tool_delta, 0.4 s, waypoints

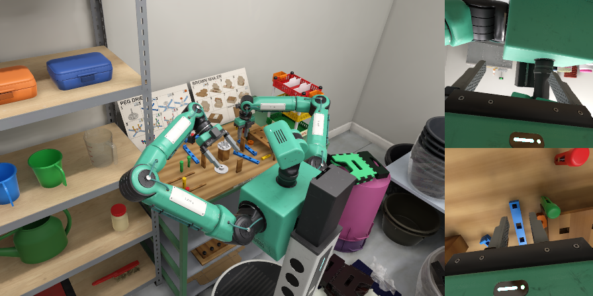R 193 1098 1603, -1 100 1, 81 0 58, 36. L 76 802 1025, 68 55 -49, 62 -5 79, 110. Base. Camera 1166, 4 60 80, 100 -7 0

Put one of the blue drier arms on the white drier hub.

R500500500 L549489474486496502500 B500500500
